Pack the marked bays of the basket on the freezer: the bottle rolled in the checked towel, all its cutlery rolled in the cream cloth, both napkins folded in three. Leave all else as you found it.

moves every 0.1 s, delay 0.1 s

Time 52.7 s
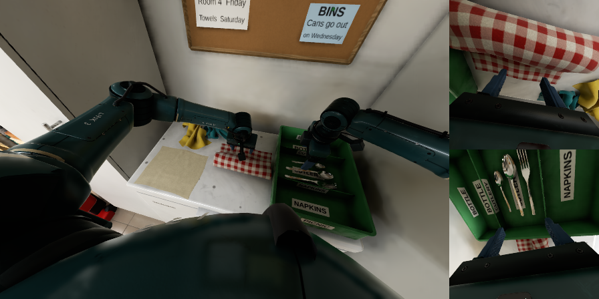C549 R569610337506598519473520406083e614552268 L518630366510594533404501528070e446551330

L499490498500496499500
L498481495499491498500
L498479494499489497500
L497485494499489496503
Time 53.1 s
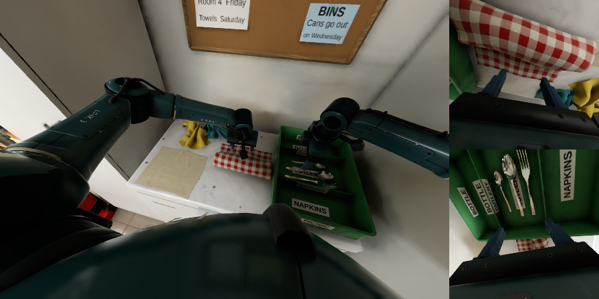C549 R569610337506598519473520406083e614552268 L518624364509594533402503518070e444548331

L498491494499487495500
L498496493499486494500
L498500492499484494500
L498501492499484493500
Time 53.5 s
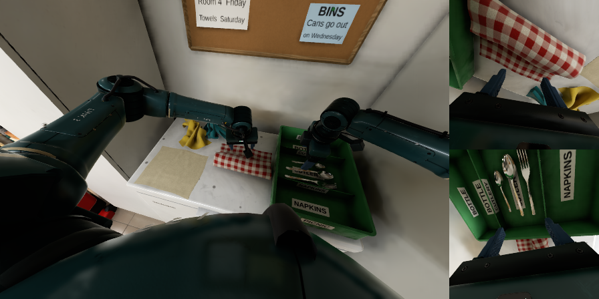C549 R569610337506598519473520406083e614552268 L517622362510593534401512498073e441548331

L499501491499484493500
L499501491499484493500
L499501490499484493500
L498501491499484493500
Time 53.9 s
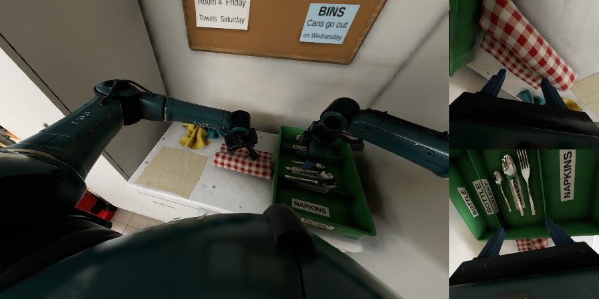C549 R569610337506598519473520406083e614552268 L516622358512593536406522475073e438550330

L498501490499484493500
L499501490499483493503
L499501490499483493500
L499502490499484493500
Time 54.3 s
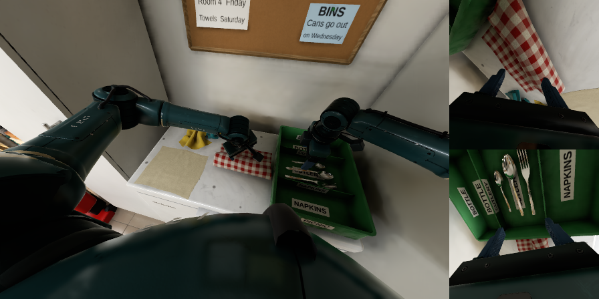C549 R569610337506598519473520406083e614552268 L516623353513592538419532451076e436554329

L499501492499484493500
L499501492499484493500
L499502492499484493500
L499502492500484493500
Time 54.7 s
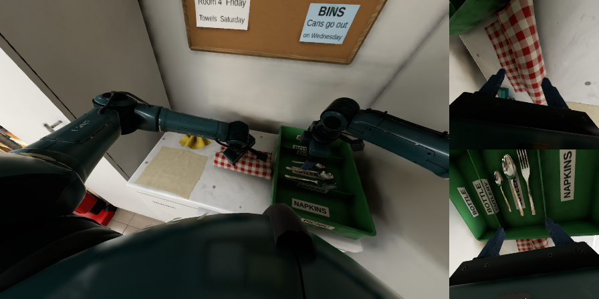C549 R569610337506598519473520406083e614552268 L515623350514591540436539433076e435557328

L499503493499483493500
L500503494499484493500
L500503496499484493500
L500502496499484493500
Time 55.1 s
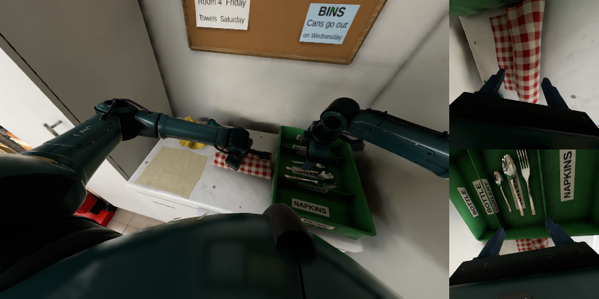C549 R569610337506598519473520406083e614552268 L515624348513590542455543422076e434561327

L499503497499484494500
L500503499500485494500
L500506500500491496500
L501508502
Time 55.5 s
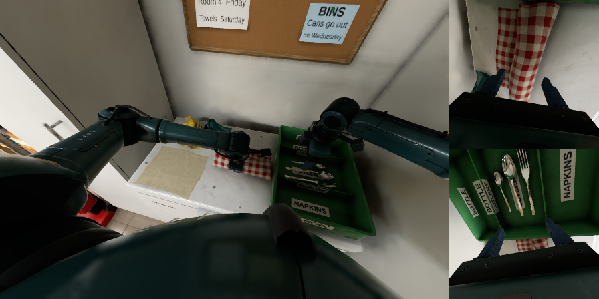C549 R569610337506598519473520406083e614552268 L515626347512589544475546415076e434565325

L501511503
L502514505500500500500
L502517506
L502518507
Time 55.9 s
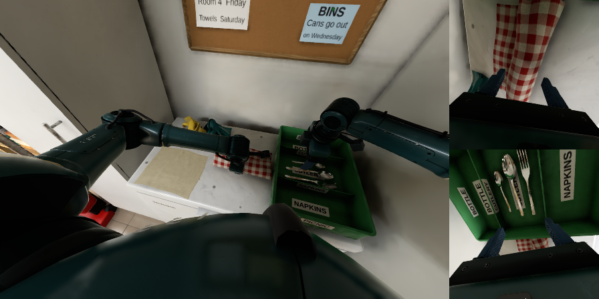C549 R569610337506598519473520406083e614552268 L516632349512589544475546415076e436567325

L502519508
L502518509
L502511506
hold
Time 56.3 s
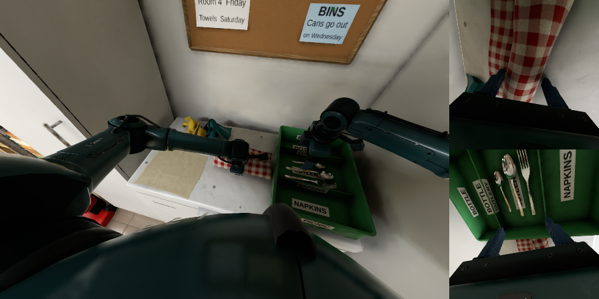C549 R569610337506598519473520406083e614552268 L516638352512589544475546414076e438570324

L499500500
hold
L499501500500500500490
hold
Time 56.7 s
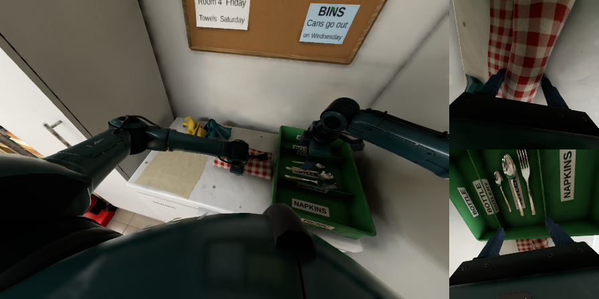C549 R569610337506598519473520406083e614552268 L516639352513589544475546415073e437570324

L500502500500499500483
hold
hold
L500501500
L500501500499500500490
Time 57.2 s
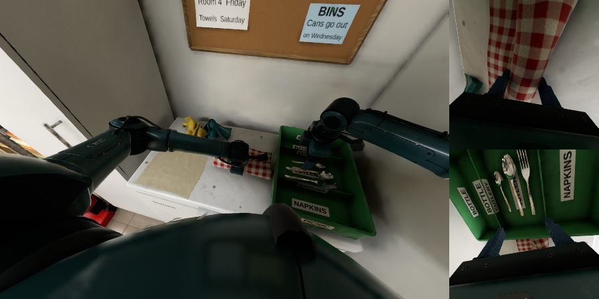C549 R569610337506598519473520406083e614552268 L516639352512589544476546414058e438570324

L500501500499500500490
L500501500500500500490
hold
hold
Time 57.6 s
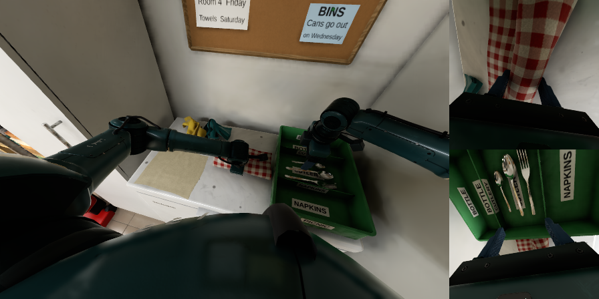C549 R569610337506598519473520406083e614552268 L516639352512589544476546414057e438570324

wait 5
L500497499498500500500
L499493498497500501500e500492504
L499490498497500501500
L499489497497500501500
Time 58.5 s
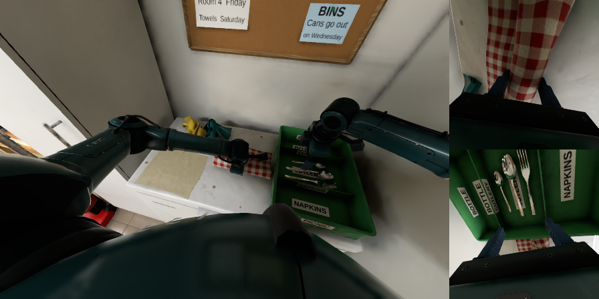C549 R569610337506598519473520406083e614552268 L516637351511590541475543413057e437568325

L499489496497500500500
L499491495496500501500
L498493493494500502500
L498495491491500503500
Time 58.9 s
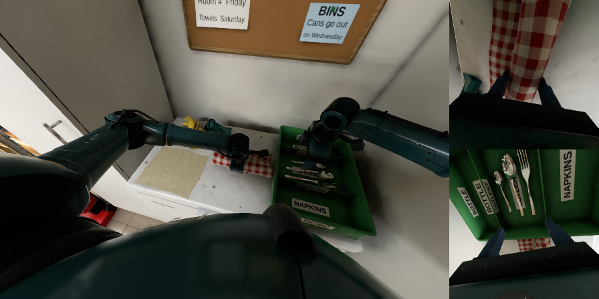C549 R569610337506598519473520406083e614552268 L515634350510593536475537411057e437566325

L497496488488500503500
L496497485486500504500
L495497482485500504500
L494497480484500504500
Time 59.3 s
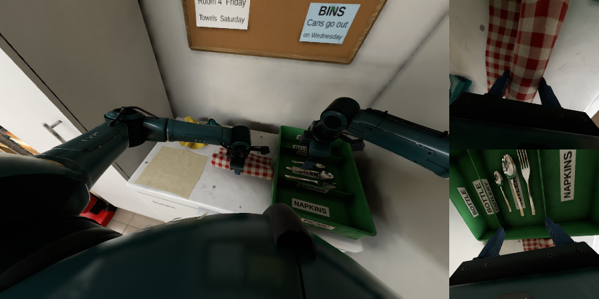C549 R569610337506598519473520406083e614552268 L514633344505598518474519405057e438565326

L494497479484500504500
L494497479485500505500
L494498480485501505500
L495499481484501505500
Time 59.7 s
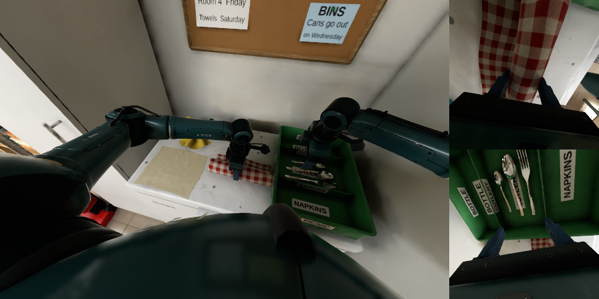C549 R569610337506598519473520406083e614552268 L511632335499600495473495404057e439565326

L495499482484500504500
L495500482485500504500
L495500482485500505500
L495500482485500505500
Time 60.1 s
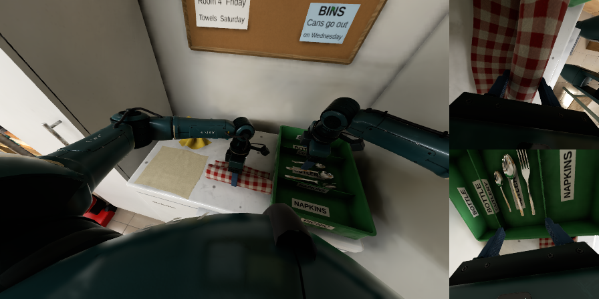C549 R569610337506598519473520406083e614552268 L509632328493596473473472408057e442567325

L495500482485500505500
L495501483486500504500
L497500489490500503500
L499499496496500501500
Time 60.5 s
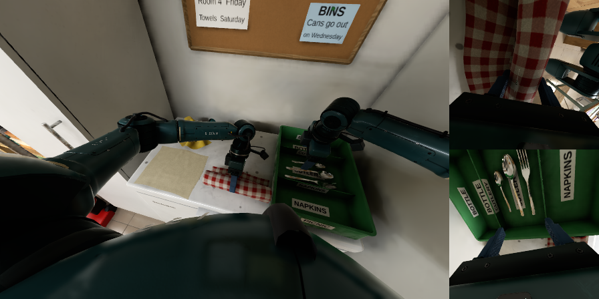C549 R569610337506598519473520406083e614552268 L507633321487587453476451416057e445570324

hold
hold
hold
L500502502499500500500
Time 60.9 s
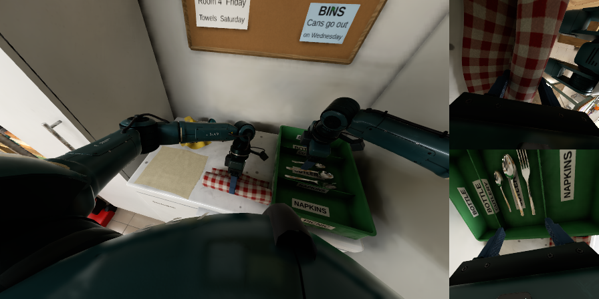C549 R569610337506598519473520406083e614552268 L507633320487587452476450417057e445570324

L501504504498500501500
L501505504497500501500
L502504505497500501500
L502504505
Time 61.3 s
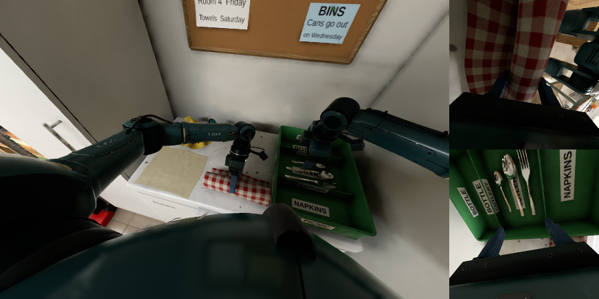C549 R569610337506598519473520406083e614552268 L508635322486585449477447419057e447571324

L502503506498500501500
L502503506498500501500
L502503506498500500500
L502503506498500500500
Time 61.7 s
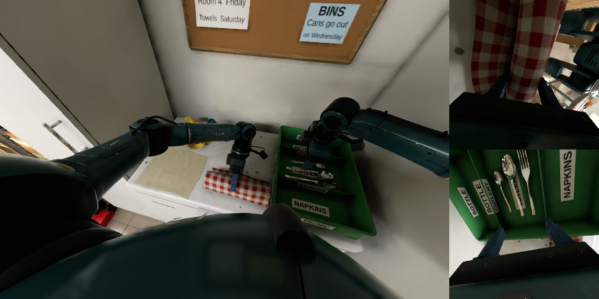C549 R569610337506598519473520406083e614552268 L508637324485583446477444420057e451571323

L502503506498500501500
hold
L500500502
hold
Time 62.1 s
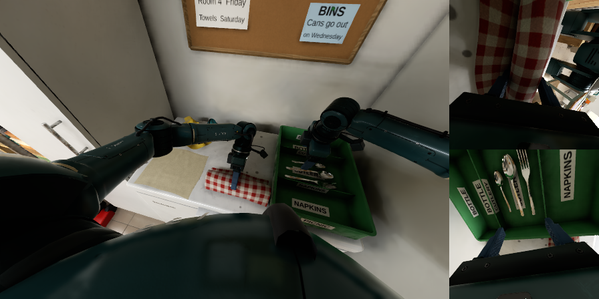C549 R569610337506598519473520406083e614552268 L509638326484582445478443421057e454571323

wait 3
L501500501
L501502502
L501502502
L500502502
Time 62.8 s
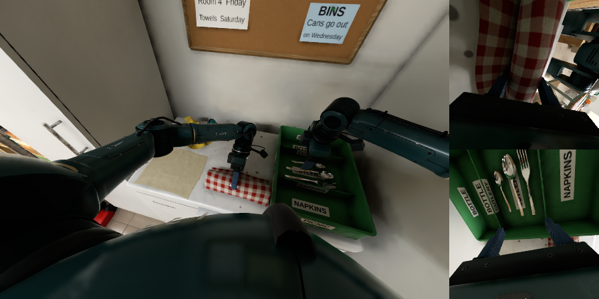C549 R569610337506598519473520406083e614552268 L509638326484582445478442421057e455572323

L500499500
hold
hold
hold
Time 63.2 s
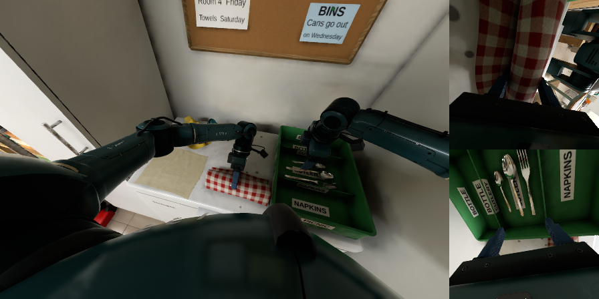C549 R569610337506598519473520406083e614552268 L509638326484582445478443421057e454571323

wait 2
L499499497
L498498495
L498498495499500499500
L498498495
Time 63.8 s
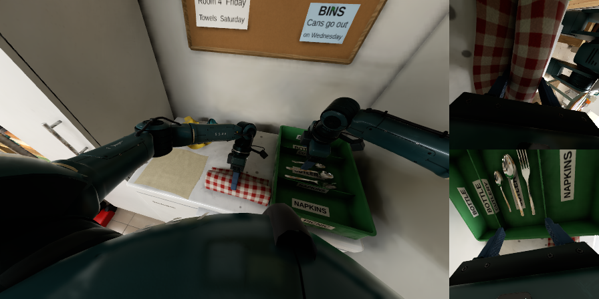C549 R569610337506598519473520406083e614552268 L509638325484582445478443421057e453572323

L498499494
L498500494
L499500496501500500500
L500501497
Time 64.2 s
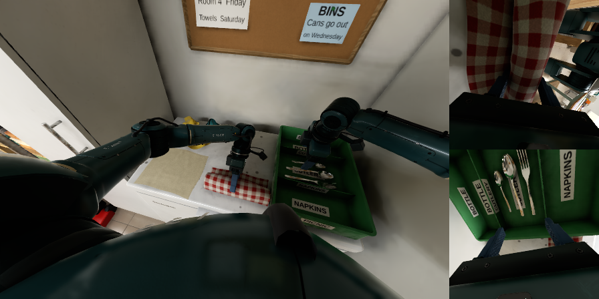C549 R569610337506598519473520406083e614552268 L508638323485582445477443421057e451572323

L500501498501500500500
hold
hold
hold
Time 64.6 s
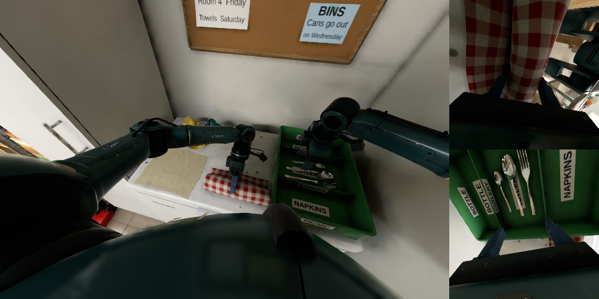C549 R569610337506598519473520406083e614552268 L508638322485583446477444420057e450572323

L500500501501500499510
L500499501502500499513
L500499502503500499500
L500500503503500499508
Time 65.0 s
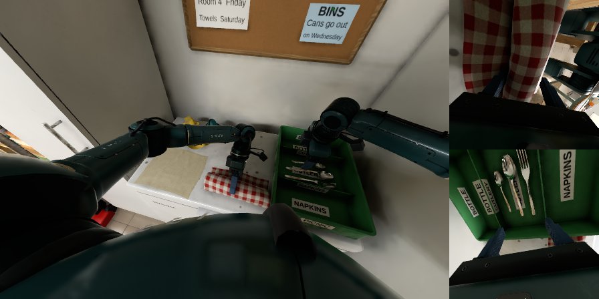C548 R569610337506598519473520406083e614552268 L508637323486584448477446419070e449572323

L501499503506500498500
L500499502510500497505
L500498501514500496500
L500499501517500495500
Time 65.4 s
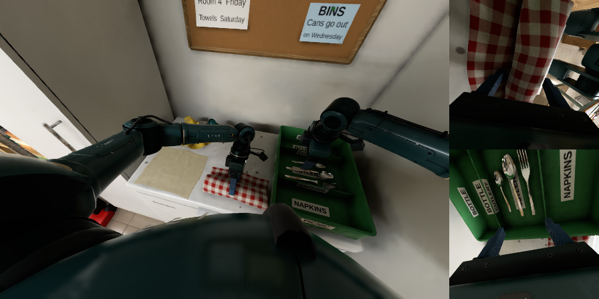C549 R569610337506598519473520406083e614552268 L508637323489591460475458413082e444570324

L500499500518500495500
L500500500518500495500
L500500500518500495500
L500500500518500494500
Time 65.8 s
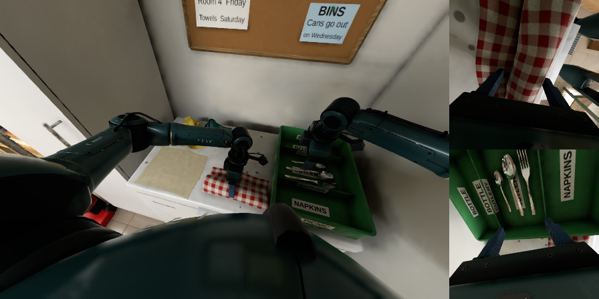C549 R569610337506598519473520406083e614552268 L508637324496599485472485405082e437568324

L500499500518500494500
L500500500518500495500
L500501500518499495500
L500502500518499495497
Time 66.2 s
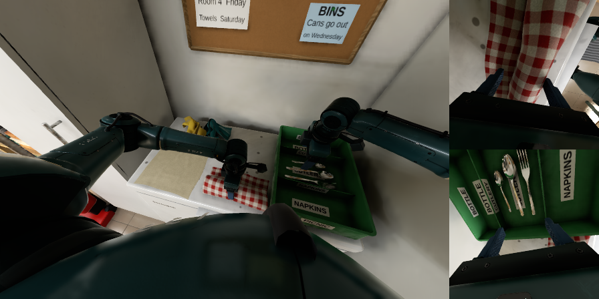C549 R569610337506598519473520406083e614552268 L508637324503599512473512405082e433568324

L500502500518500494500
L500503500518500495500
L500502501517500495500
L501501501514500496500
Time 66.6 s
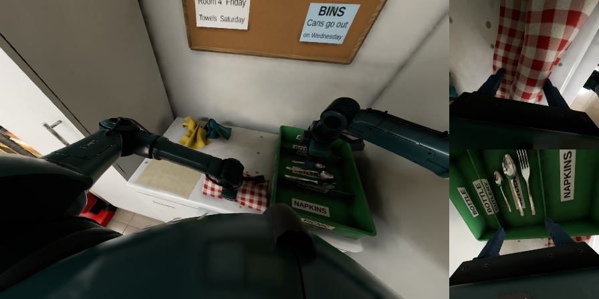C549 R569610337506598519473520406083e614552268 L508638324511592537475538411079e431571322

L501500501508500498500
L501500500503500499500
hold
hold
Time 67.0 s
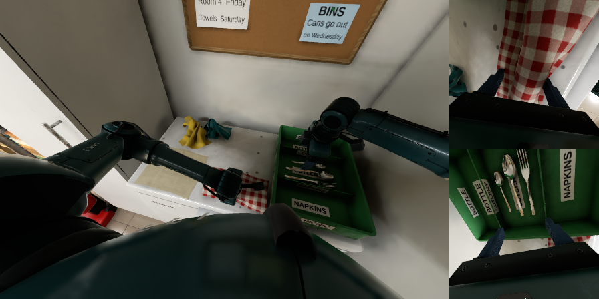C549 R569610337506598519473520406083e614552268 L508638324513589543476545414079e431572321

hold
L499500499500500501489
L499500499500500501478
L500502498
L500503498
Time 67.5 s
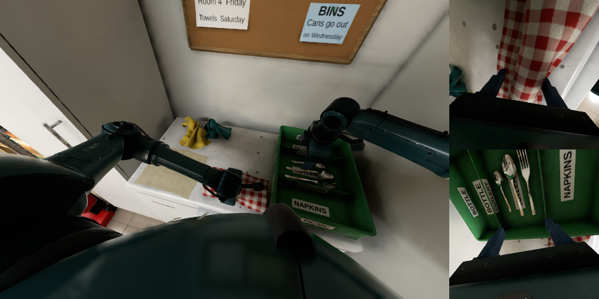C549 R569610337506598519473520406083e614552268 L508638324512589543475545414061e432572321

L499503498500500500479
L499502499
hold
hold
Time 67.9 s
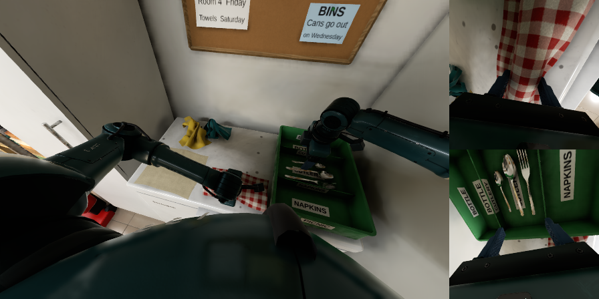C549 R569610337506598519473520406083e614552268 L508638323512589544475546414057e432573321

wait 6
L499500500494500502500
L499497499489500504500
L500497500487500504500
L500497499487500503500
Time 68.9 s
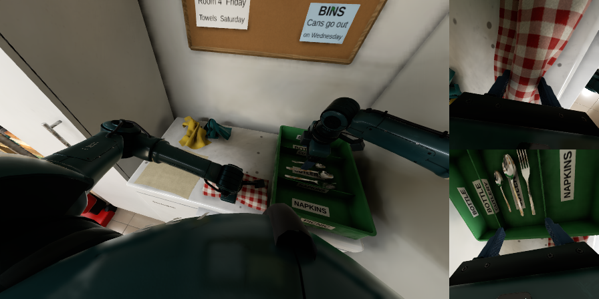C549 R569610337506598519473520406083e614552268 L508638323509594532474533409057e432570322

L500498499487500504500
L500498499487500504500
L500498499487500504500
L500497499488500503500
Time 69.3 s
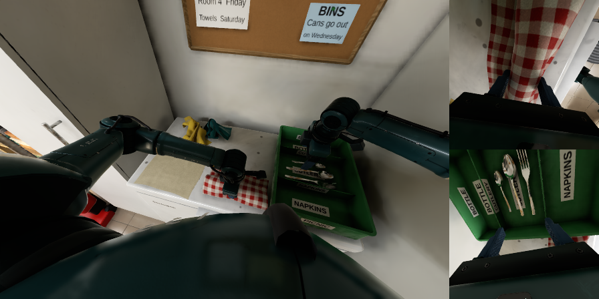C549 R569610337506598519473520406083e614552268 L508637322503599510473511404057e433569323

L500498499488501503500
L500498499487500504500
L499499498487500504500
L500498498487500504500
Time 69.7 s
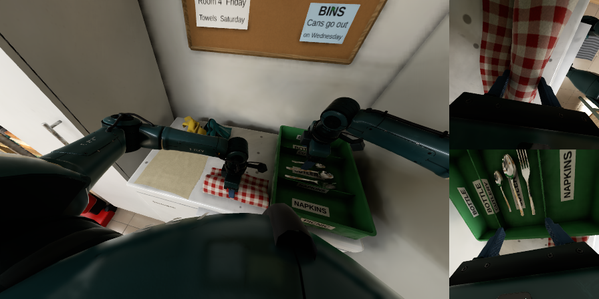C549 R569610337506598519473520406083e614552268 L508637322498600494472493404057e435568324

L499499499487500504500
L500499499487500504500
L500499499487500504500
L500498499488500504500
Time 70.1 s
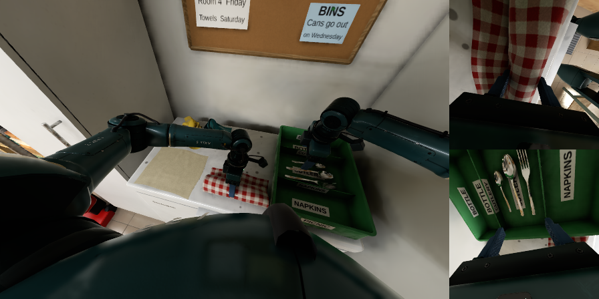C549 R569610337506598519473520406083e614552268 L508637321492596472474471408057e439569324

L499499499488500504500
L499499498487500504500
L499499499486500504500
L500500499487500504500
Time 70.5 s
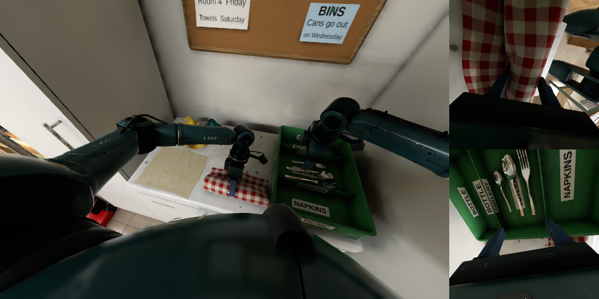C549 R569610337506598519473520406083e614552268 L507637321487589456476454414057e444570324

L500500499487500504500
L500500499488500503500
L500499500492500502500
hold
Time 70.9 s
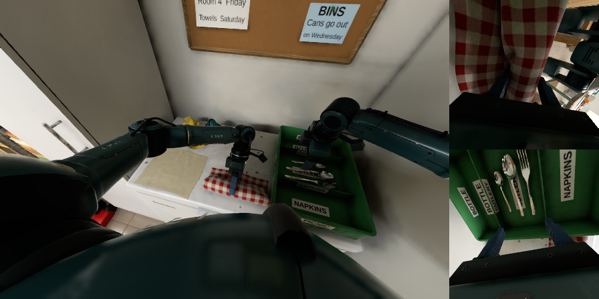C549 R569610337506598519473520406083e614552268 L507637320484580442478440423057e450572323

hold
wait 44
L500499501
L500499503
L501499504
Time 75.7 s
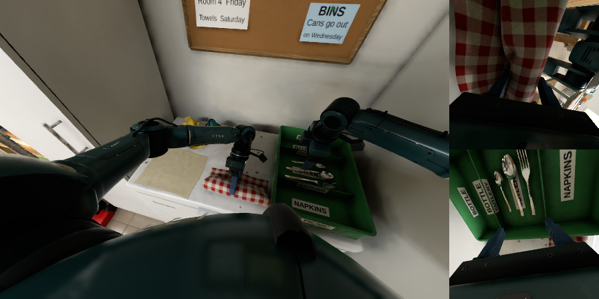C549 R569610337506598519473520406083e614552268 L507637321483580442478440423057e451572323

L501499504
L501499503
L501499503
hold
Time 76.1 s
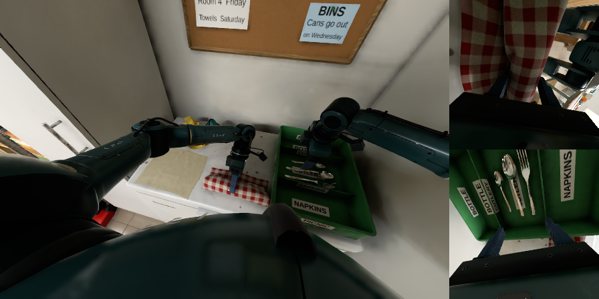C549 R569610337506598519473520406083e614552268 L508637322483580442478440423057e452572323

hold
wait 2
L500499501
L500500501
L501501502
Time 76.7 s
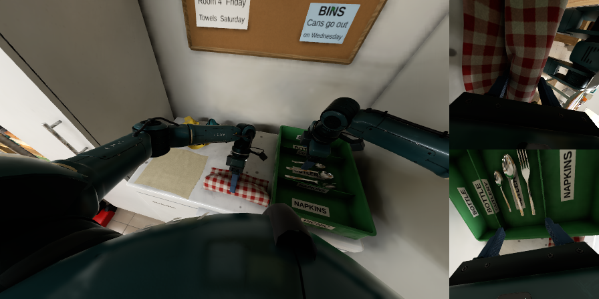C549 R569610337506598519473520406083e614552268 L508637322483580442478440423057e452572323

L501502502
L501502502
L500503502
L500499500
